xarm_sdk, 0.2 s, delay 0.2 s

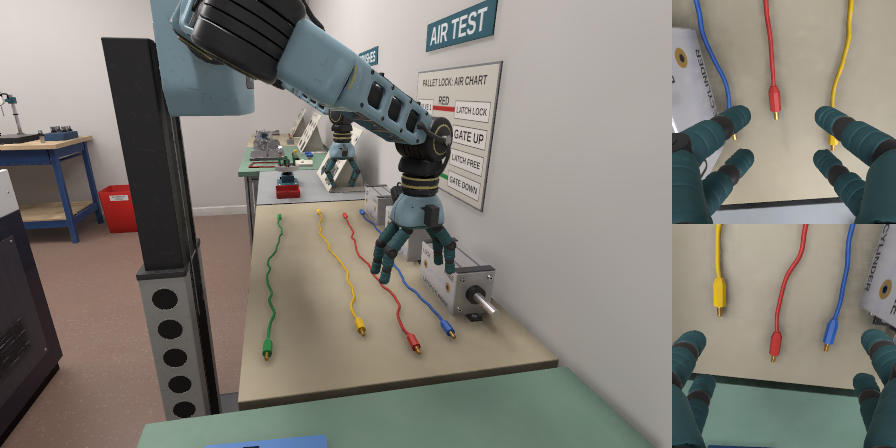R 389 -380 130, -1 0 -100, 99 13 -1, 108, tips 19 -62 131, 19 62 131, -19 62 131, -19 -62 131. L 389 274 133, 0 0 -100, -99 10 0, 44, tips 19 29 131, 19 -31 131, -19 -31 131, -19 31 131. Base. Camera 155 -936 418, 16 93 -33, 98 -17 0
right.set_servo_cartesian([388.9, -380.3, 130.5, -179.6, -0.1, 97.4])
right.set_gripper_position(825)
right.move_thumb(18.6, -62.5, 131.1)
right.move_index(18.6, 62.2, 131.2)
right.move_middle(-18.6, 62.2, 131.2)
right.move_ring(-18.6, -62.2, 131.2)
left.set_servo_cartesian([389.1, 273.7, 132.5, 179.7, 0.0, -95.8])
left.set_gripper_position(335)
left.move_thumb(18.6, 29.1, 131.3)
left.move_index(18.6, -31.1, 131.4)
left.move_middle(-18.6, -31.1, 131.4)
left.move_ring(-18.6, 31.0, 131.4)
base.move(0.0, 0.0, 0.0)

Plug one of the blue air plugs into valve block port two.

right.set_servo_cartesian([407.0, -381.1, 81.3, -179.9, 0.1, 97.2])
right.set_gripper_position(827)
right.move_thumb(18.6, -62.7, 131.1)
right.move_index(18.6, 62.5, 131.3)
right.move_middle(-18.6, 62.5, 131.3)
right.move_ring(-18.6, -62.5, 131.3)
left.set_servo_cartesian([401.4, 265.7, 82.8, 180.0, 0.0, -93.7])
left.set_gripper_position(294)
left.move_thumb(18.6, 28.0, 131.3)
left.move_index(18.6, -27.9, 131.6)
left.move_middle(-18.6, -27.9, 131.6)
left.move_ring(-18.6, 27.7, 131.6)
base.move(-0.2, -0.1, 0.0)
